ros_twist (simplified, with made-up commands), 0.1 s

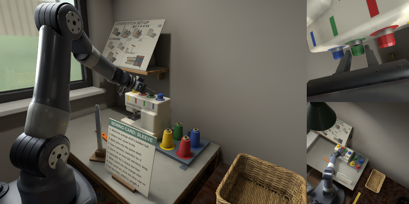R 619 75 263, 83 -31 -47, 35 94 1, 35. Base. Camera -62 -491 520, 73 59 -33, 64 -77 4

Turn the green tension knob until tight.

twist: {linear: {x: -0.003, y: 0.002, z: -0.003}, angular: {x: -0.25, y: -0.65, z: 0.28}}
gripper: {position: 0.035}
cmd_vel: {linear: {x: 0.000, y: 0.000}, angular: {z: 0.00}}
